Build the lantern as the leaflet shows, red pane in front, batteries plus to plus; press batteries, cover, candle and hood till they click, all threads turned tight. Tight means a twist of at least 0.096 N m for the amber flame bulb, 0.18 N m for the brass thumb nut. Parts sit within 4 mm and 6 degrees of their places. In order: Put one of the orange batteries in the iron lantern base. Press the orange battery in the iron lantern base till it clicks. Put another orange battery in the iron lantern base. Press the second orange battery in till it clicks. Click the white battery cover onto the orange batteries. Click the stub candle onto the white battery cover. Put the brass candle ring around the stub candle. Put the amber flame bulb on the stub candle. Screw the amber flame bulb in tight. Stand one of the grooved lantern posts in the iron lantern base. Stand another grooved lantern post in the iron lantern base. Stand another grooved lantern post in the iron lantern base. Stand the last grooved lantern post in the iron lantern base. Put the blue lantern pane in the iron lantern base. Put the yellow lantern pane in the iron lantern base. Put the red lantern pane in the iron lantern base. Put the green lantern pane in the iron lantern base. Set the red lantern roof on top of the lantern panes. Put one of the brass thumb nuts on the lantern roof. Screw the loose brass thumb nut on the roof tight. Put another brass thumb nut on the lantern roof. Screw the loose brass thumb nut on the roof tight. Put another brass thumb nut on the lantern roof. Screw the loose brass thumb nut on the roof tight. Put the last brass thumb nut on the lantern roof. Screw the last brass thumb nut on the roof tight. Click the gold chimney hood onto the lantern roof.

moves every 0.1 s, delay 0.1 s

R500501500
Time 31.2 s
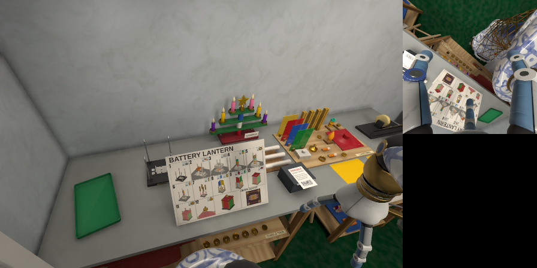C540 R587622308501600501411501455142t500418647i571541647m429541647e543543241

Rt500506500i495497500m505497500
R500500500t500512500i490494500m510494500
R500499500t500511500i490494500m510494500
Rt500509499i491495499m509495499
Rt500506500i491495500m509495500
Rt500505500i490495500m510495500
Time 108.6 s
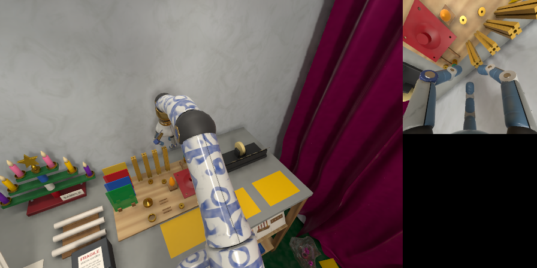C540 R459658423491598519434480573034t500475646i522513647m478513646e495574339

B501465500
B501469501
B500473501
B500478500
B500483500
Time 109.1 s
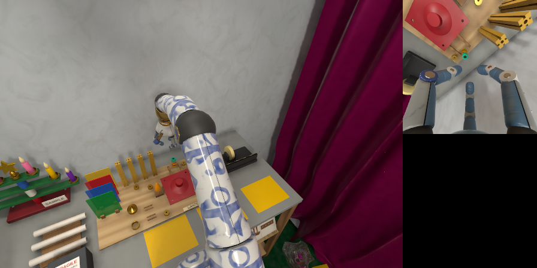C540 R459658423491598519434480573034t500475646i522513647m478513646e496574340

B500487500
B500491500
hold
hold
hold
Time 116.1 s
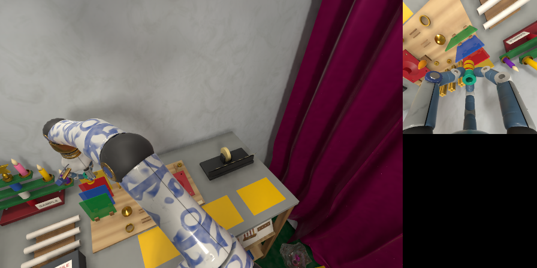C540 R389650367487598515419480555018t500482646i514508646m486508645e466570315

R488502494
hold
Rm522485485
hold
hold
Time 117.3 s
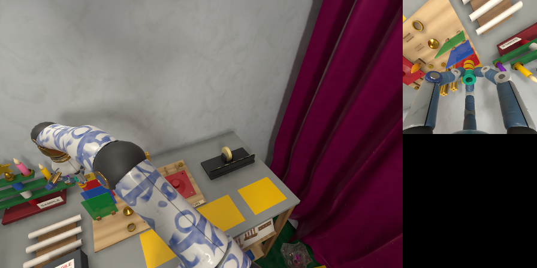C540 R385650364487598515418480554018t500482646i514507646m486508645e462574314

B500519500
B500522499
B500525499
B500528500
B500531500
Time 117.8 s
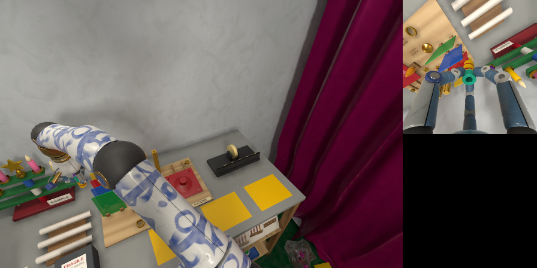C540 R385650364486598515418480554018t500482646i514507646m486508645e460574313

B500533499
B500536499
B499538500
B499541500
B500543500
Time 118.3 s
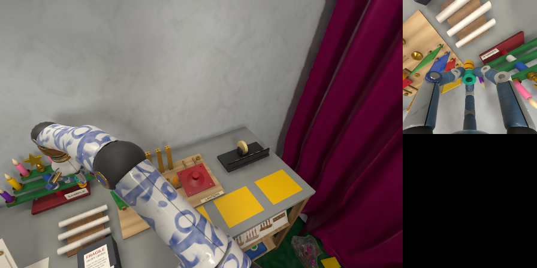C540 R385650364487598515418480554018t500482646i514507646m486508645e462574314

B500545499
B500546499
B500548499
B500549500
B500551500
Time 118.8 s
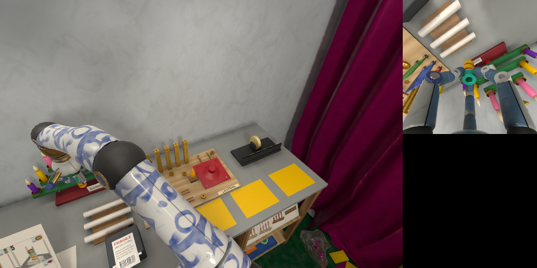C540 R384650364486598515418480554018t500482646i514507646m486508645e459574312

B500552499
B499553499
Rt500521488m521485485 B499553500
B500554500
B500554499
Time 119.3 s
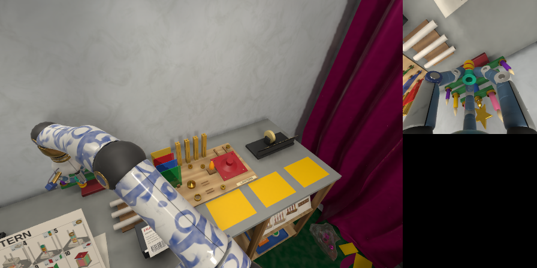C540 R385650364487598515418480554018t500482646i514507646m486508645e462574314

B500554499
B500554499
B500554499
B499554499
B499553500
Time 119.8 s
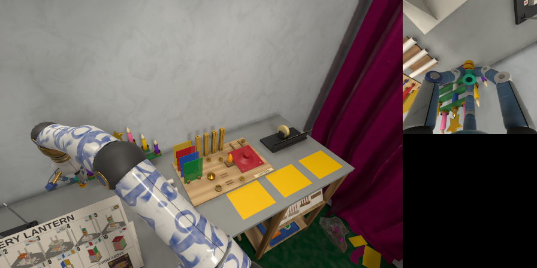C540 R385650364487598515418480554018t500482646i514507646m486508645e462574314

B500552500
B500551499
B500549499
B500548500
B500547500
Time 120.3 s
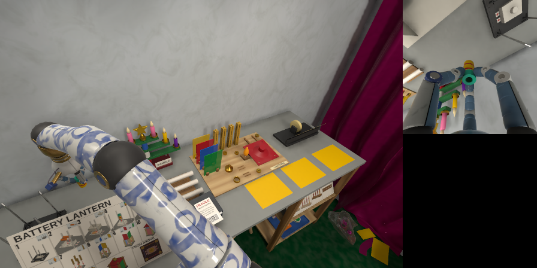C540 R385650364487598515418480554018t500482646i514507646m486508645e462574314

B500545499
B500543499
B500541499
B500538500
B499536500
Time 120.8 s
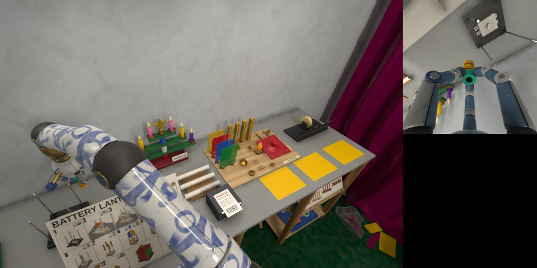C540 R385650364487598515418480554018t500482646i514507646m486508645e462574314

B499533500
B500531499
B500528499
B500525500
B500522500
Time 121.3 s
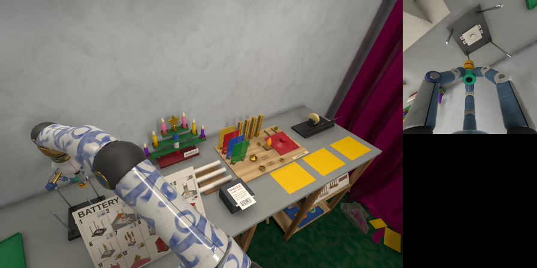C540 R385650364487598515418480554018t500482646i514507646m486508645e462574314

B500519500
B500516500
B500513500
Rt500522487i479484485m520484485 B500510500
B500506500
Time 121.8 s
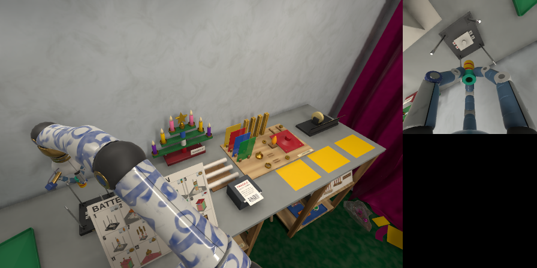C540 R385650364487598515418480554018t500482646i514507646m486508645e462574314

B500503500
hold
hold
hold
B500504500
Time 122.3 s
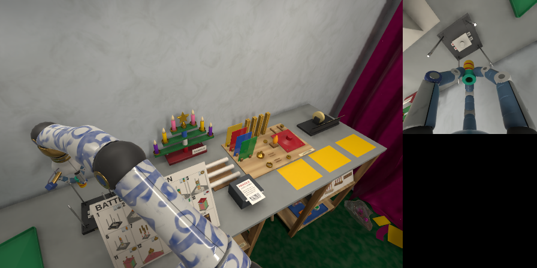C540 R385650364487598515418480554018t500481646i514507646m486508645e462574314

B500514500
B499523500
B499527500
B499524500
B499514500
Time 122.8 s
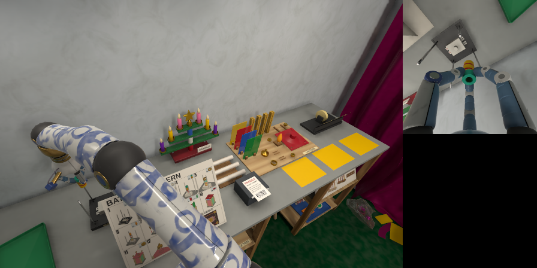C540 R385650364487598515418480554018t500481646i514507646m485508645e463574315

hold
hold
hold
hold
hold
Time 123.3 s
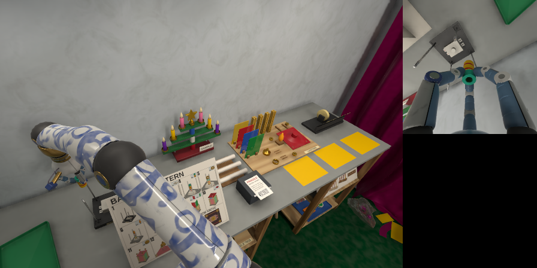C540 R385650364487598515418480554018t500481646i514507646m485508645e462574314

hold
Rt500522488m520485486
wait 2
R505513502499500499500
R509527505497500497500
R513540508495500495500
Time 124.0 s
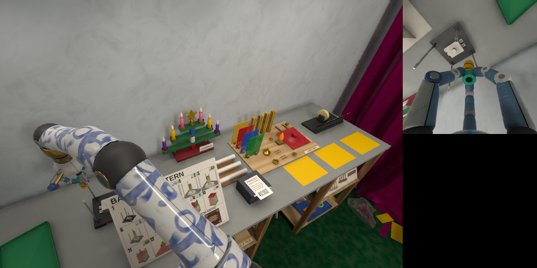C540 R386654365488598514418482554018t500481646i514507646m486508645e462575314

R516547509495500494500
R517550510495500494500
R517548510495500495500
R512538507496500497500
R507526503498500498500
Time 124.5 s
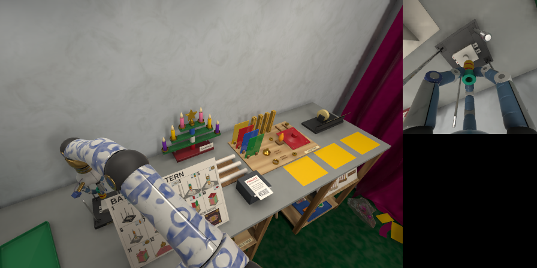C540 R394678369498600505417495555018t500481646i514507646m486508645e459588322

R502513501
R500505500
R500501500
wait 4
R501502500
R501504500500500501500
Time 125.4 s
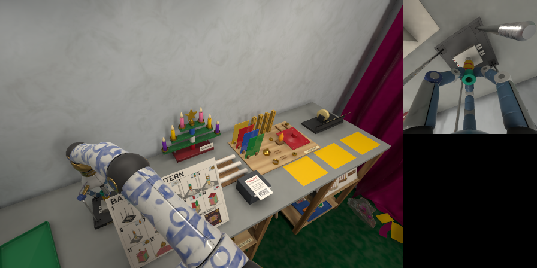C540 R395683370499600504417497555018t500481646i514507646m486508645e459593324

R501506500
R501508499500500501500
R501510499
R501510500
R501510500
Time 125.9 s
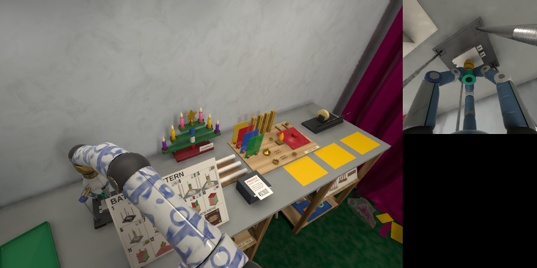C540 R395686370497600504417496555018t500481646i514507646m486508645e459593324

R500509500
R500508500
R500508500
R500508500
R500510500
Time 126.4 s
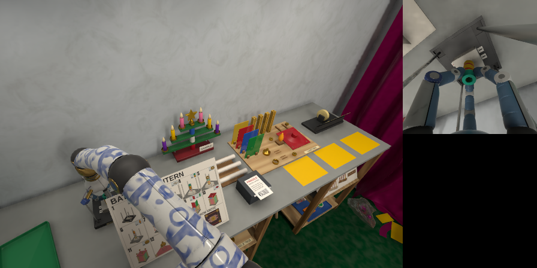C540 R395689370497600504417496555018t500481646i514507646m486508645e458595325

R500511500t500522487i480484486m519485487
R500511500
R500511500t500520490i476487484m523487485
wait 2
R500506500t500528483i467482473m532482474
R500503500t500524487i472484479m527484480
